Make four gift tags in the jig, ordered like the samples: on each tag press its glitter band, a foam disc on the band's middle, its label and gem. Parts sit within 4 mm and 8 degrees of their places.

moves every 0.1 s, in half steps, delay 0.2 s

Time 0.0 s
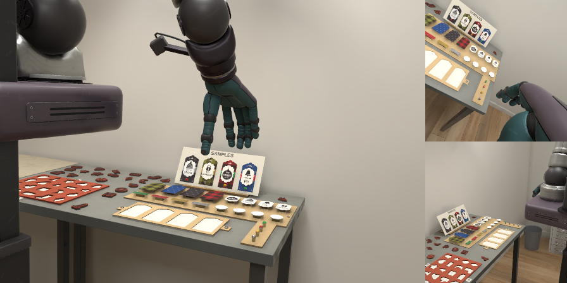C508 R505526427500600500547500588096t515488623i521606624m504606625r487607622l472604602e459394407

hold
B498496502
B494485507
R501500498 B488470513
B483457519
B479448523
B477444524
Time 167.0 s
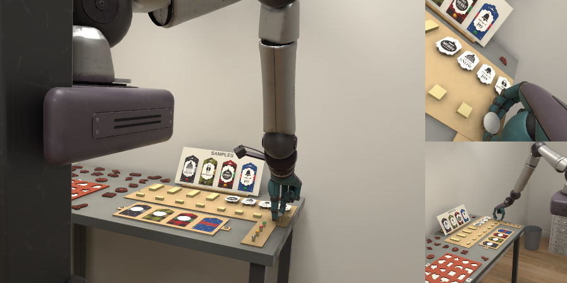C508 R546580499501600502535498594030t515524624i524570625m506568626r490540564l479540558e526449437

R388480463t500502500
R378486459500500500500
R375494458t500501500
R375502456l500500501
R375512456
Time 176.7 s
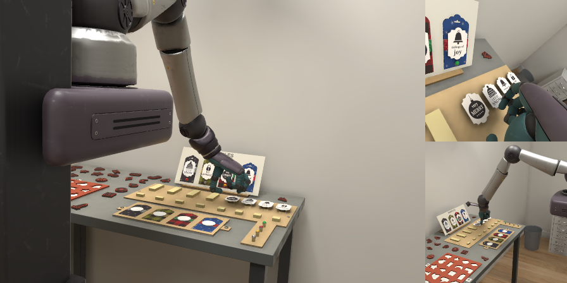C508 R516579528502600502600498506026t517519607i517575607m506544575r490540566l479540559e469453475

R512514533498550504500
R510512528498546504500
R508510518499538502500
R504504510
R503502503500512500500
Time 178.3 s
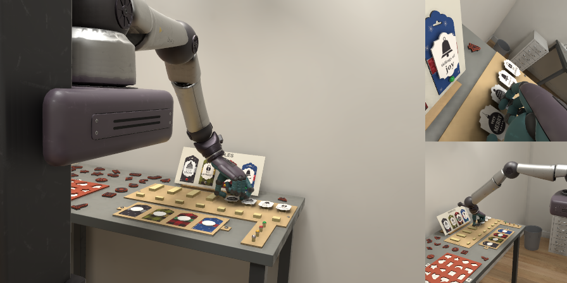C508 R519585536500600500593500465026t517519607i517575607m506544575r490540566l479540559e477476476

Ri500501501
R499504497
Rt500505500i500496502
Ri500496501
hold
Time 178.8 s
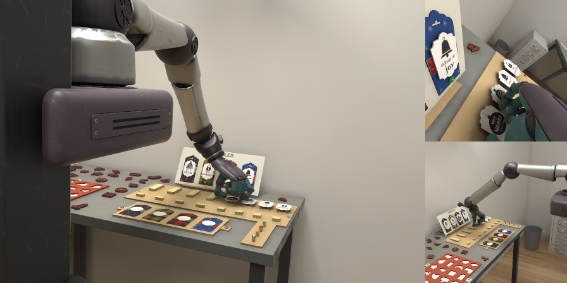C508 R519585536501600500593500464026t517519607i516575606m506544575r490540566l479540559e477477476

Rt500498500i500501500m500500499
Rt500500499i500499499m500500498r500500498l500500499
Rt500501499i500498499m500500497r500500497l500500497
Rt500503499i500496499m500500497
R502500496t500503500i500496500m500500497r500500497
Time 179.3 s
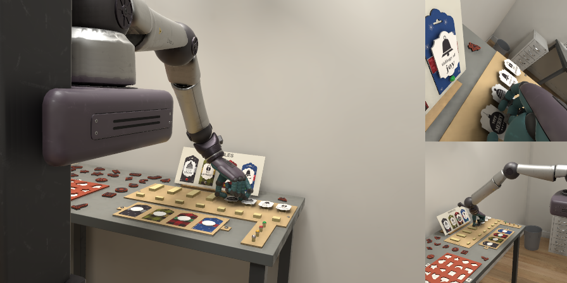C508 R519585536500600500593500464022t517521606i517572607m506544573r490540565l479540559e477477476

R502498496m500500497r500500497l500500498
Rt500503500m500500497l500500498
R502498496m500500497r500500497l500501498
R500496496m500500497l500501498
hold
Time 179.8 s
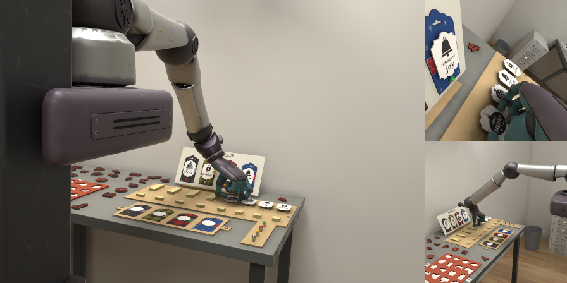C508 R519585536500600500593500464021t517522606i517571607m506544569r491540561l479540555e477477476

Rm500500497r499501499l500501498
R501496498t500504499i500497499m500501498
Ri500497499
R501496498r500501499
R501496498t500502500i500498500
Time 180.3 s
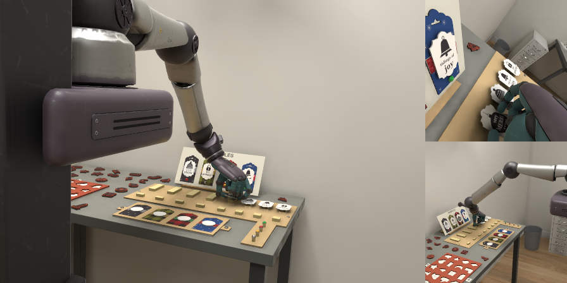C508 R519585536500600500593500464016t517525606i517568606m506544565r490541558l478541552e477476476

R501494498i500500501m500500501r500501500l500500501
R501494498t501500500i500501501m500499502r500501501l501499502
R501492498i500502501m500499503r500500502
R501492498t500498500m500499504r500499503l501499503
R501490498r500499503
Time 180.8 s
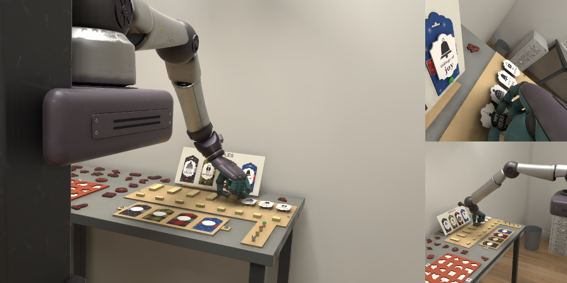C508 R519584536500600500593500464014t517527606i518567607m506544566r490542559l479541553e477476476

R501490498m500500503r500499503l500499503
R498488495i500501500m500500502
R490484483503500499500m500500502r500500502e487466501
R476478464505500498500m500500502l500500501
R452474433508500497500
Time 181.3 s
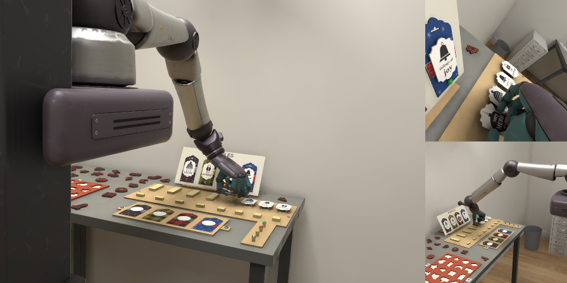C508 R519583536500600500593500464016t517525606i517569608m506543570r490540563l479539557e477474476

R433474404510500496500r500500501
R418480383512500496500m500500501e432390492
R413486374512500496500l501500501e418406490
R410494371510500496500e407428490
R410500371510500496500e399446489
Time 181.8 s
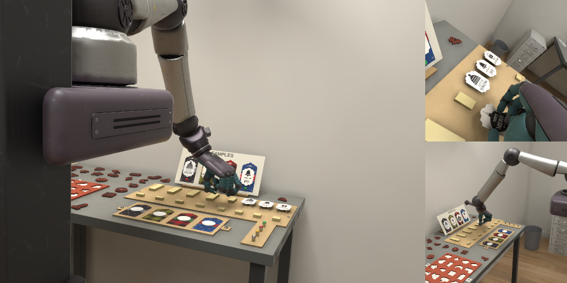C508 R508579521503600507594500465016t517525606i517569608m506543572r490541564l478539558e470457476

R409510372510500496500e390466490
R414516377510502497500e382484489
R431522399510502497500e398502491
R452522427e419514493
R474516457505500498500e454512496
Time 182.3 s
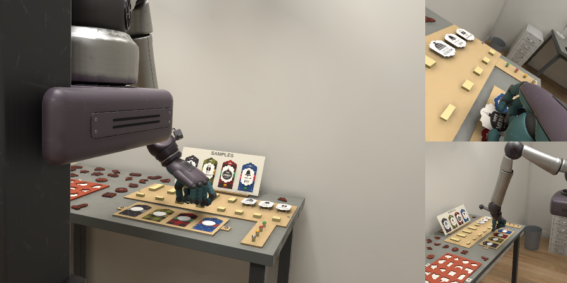C508 R490580497505599515594500465016t517525606i517569608m506543573r490541565l479539559e449446474

Re477510499
hold
hold
hold
R499506497500502500500
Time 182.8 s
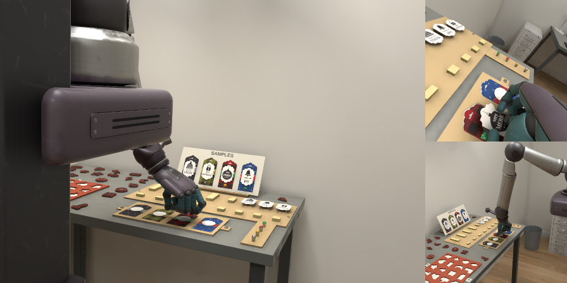C508 R485583491507598517594500465016t517525606i517569608m506543573r490541565l479539559e438448473

R499514497499504502500
R499518497
R500516500
R501512498t500499501m500500501r500500501
R501508498t500498501i499502500l500500501
R501506498t500497500m500500501r500500501
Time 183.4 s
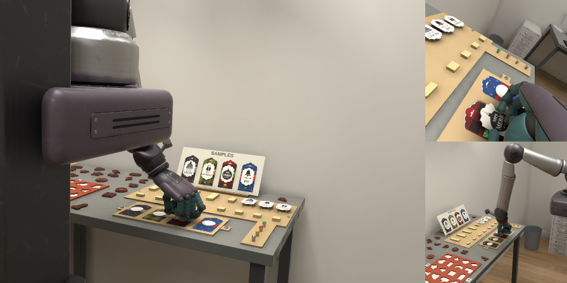C508 R485585491506598517593500463016t517525606i517569608m506543573r490541565l479539559e439450473

R501506498t500498500
Ri500501500
Rt499496500i499505500
hold
Ri499505500
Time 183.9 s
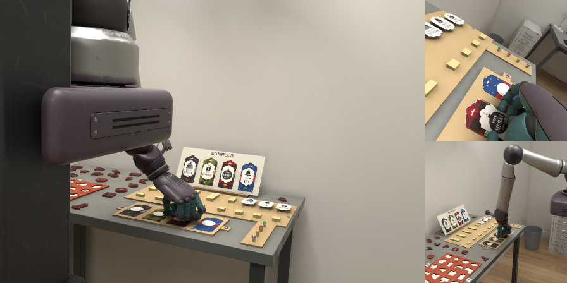C508 R485587491506598517593500463020t517522606i517571607m506543574r490541566l479539559e439451474

Ri499504500
hold
hold
Ri500501501
hold
Rt500503500i500498500m500500499r500500499l500500499
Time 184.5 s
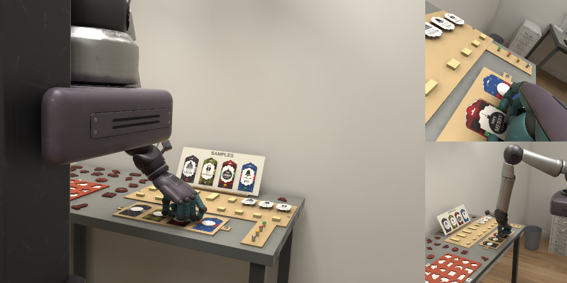C508 R485587491506598517593500463027t516519606i516577607m506543574r490541566l479539559e439451474

Rt500504500i500496500m500500497r500500497l500500497
Rt500499500i500499500m500500501r500500501l500499500
Ri500500501l500500501
Rm500500502r500500502
R501496498t501498500
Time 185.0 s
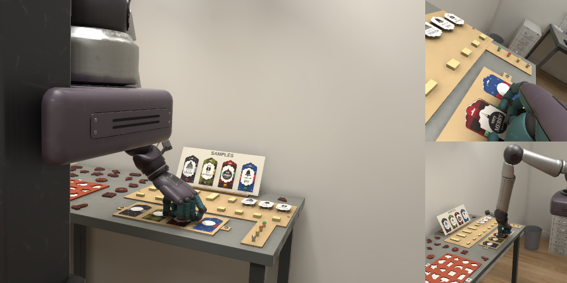C508 R485587491506598517593500463023t516521606i516574607m506543572r490540564l479539558e439451474

R501490498t500499500
R498488499497500503500
R495488502490500509500
R484492507484500517500
R469494513477498525500
